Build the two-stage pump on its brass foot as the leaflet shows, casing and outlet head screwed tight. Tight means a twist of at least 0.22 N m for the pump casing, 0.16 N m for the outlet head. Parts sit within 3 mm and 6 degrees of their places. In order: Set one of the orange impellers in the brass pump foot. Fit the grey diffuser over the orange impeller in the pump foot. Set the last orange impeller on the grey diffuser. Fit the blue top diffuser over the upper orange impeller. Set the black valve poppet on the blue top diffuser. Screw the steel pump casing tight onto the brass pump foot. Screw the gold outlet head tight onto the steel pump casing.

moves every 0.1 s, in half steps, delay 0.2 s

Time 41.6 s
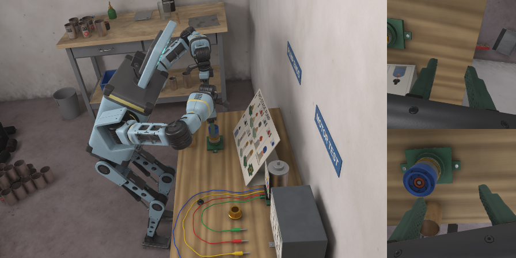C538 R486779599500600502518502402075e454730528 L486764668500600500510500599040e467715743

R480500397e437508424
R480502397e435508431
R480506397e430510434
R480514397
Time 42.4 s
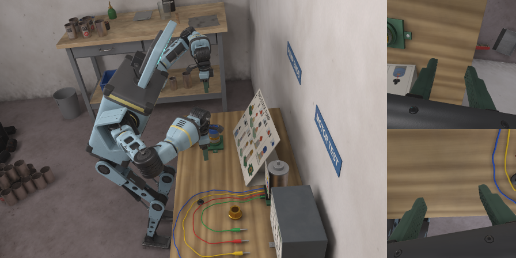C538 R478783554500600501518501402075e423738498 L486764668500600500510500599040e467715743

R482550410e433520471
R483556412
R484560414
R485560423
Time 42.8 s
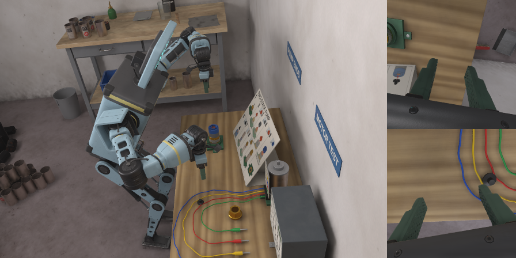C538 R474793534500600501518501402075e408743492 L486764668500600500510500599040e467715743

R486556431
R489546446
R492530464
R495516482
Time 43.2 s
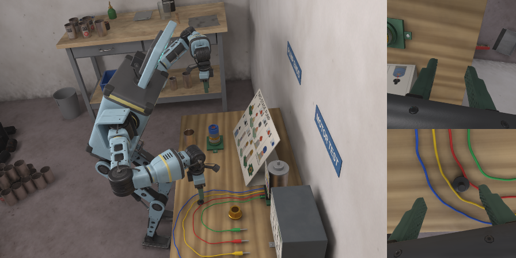C538 R471805519500600501518501402075e399747489 L486764668500600500510500599040e467715743

hold
hold
hold
hold
hold
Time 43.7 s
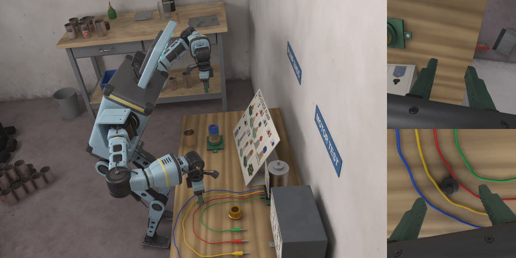C538 R471807516500600500518500402075e397748489 L486764668500600500510500599040e467715743

R503500500
hold
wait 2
R500510503500500500460
R500520503
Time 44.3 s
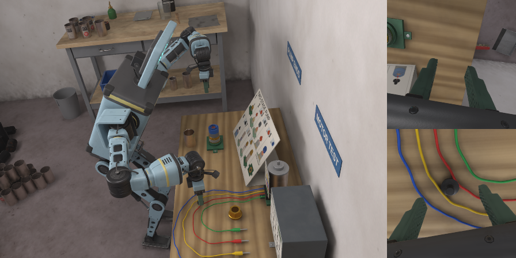C538 R471807516500600500518500402075e398748489 L486764668500600500510500599040e467715743

R501526502
R501526502
R501524502
R500516500
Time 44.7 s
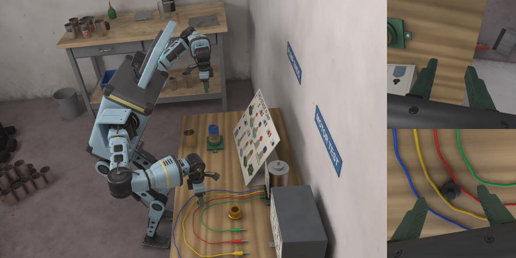C538 R471813517500600500518500402057e399749489 L486764668500600500510500599040e467715743

R500508500
hold
hold
hold
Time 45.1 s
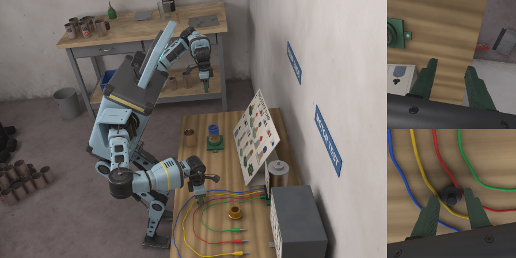C538 R471815517500600500518500402035e399750489 L486764668500600500510500599040e467715743

R500500500500500500464
hold
hold
hold
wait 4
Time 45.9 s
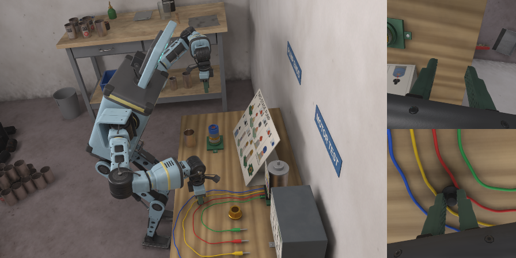C538 R471815517500600500518500402012e399750489 L486764668500600500510500599040e467715743

R500490500
R500474503
R503454515e508484501
R508436536e519476503
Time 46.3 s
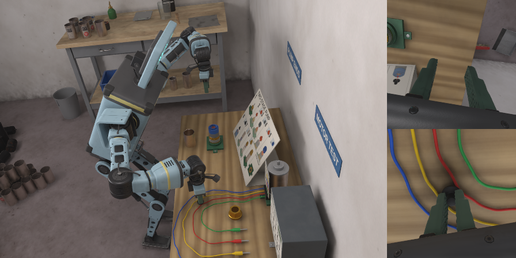C538 R471812517500600500518500402012e399749489 L486764668500600500510500599040e467715743

R510430556e532478507
R514432569
R517436576
R518442582
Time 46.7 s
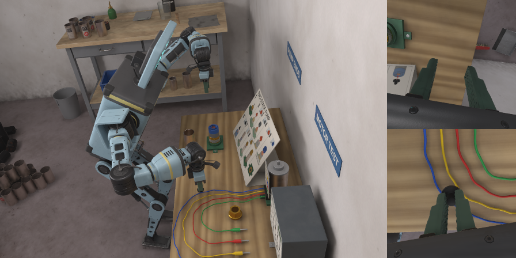C538 R473798528500600500518500402012e405744491 L486764668500600500510500599040e467715743

R516446586
R517452588
R518458590e568474535
R518466592e570472541
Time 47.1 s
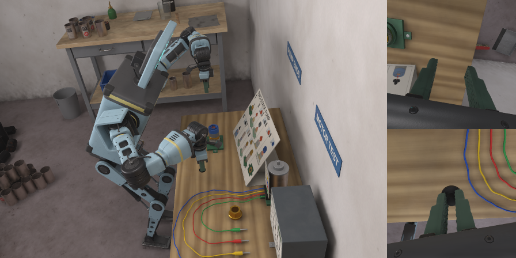C538 R477786547500600500518500402012e419740496 L486764668500600500510500599040e467715742

R519474594e568470545
R519480597
R520484598
R520492598
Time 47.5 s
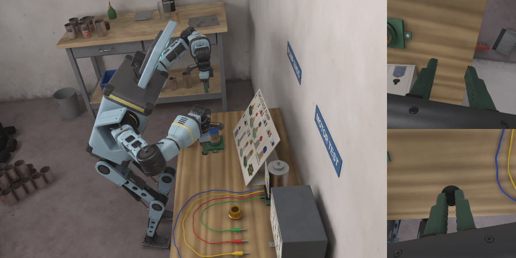C538 R480779568500600500518500402012e434734506 L486763668500600500510500599040e467715742

R519496601
R520500598e558486569
R521502600
R520504598
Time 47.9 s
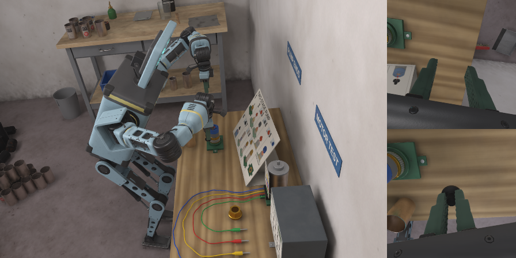C538 R485778590500600500518500402012e449731521 L486764668500600500510500599040e467715742

R517506595
R517510591500500497500
R514514576e529500565
R511514554e519500548
